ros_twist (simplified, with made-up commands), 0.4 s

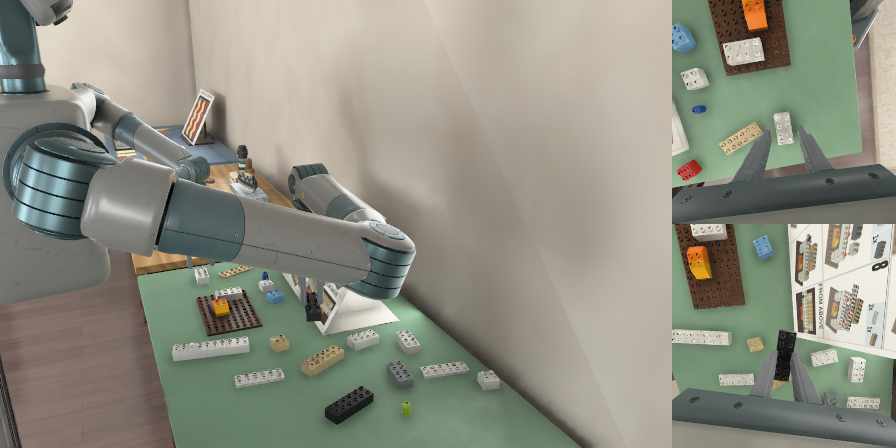R 528 -18 111, 0 0 -100, 92 -39 0, 24. L 420 429 52, 0 0 -100, -98 18 0, 47. Base. Camera 19 -996 675, 47 81 -34, 86 -50 0

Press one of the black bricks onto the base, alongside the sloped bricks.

right_twist: {linear: {x: -0.084, y: 0.223, z: -0.006}, angular: {x: -0.01, y: -0.01, z: 0.25}}
right_gripper: {position: 0.000}
left_twist: {linear: {x: 0.000, y: 0.000, z: 0.000}, angular: {x: 0.00, y: 0.00, z: 0.00}}
left_gripper: {position: 0.047}
cmd_vel: {linear: {x: 0.000, y: 0.000}, angular: {z: 0.000}}
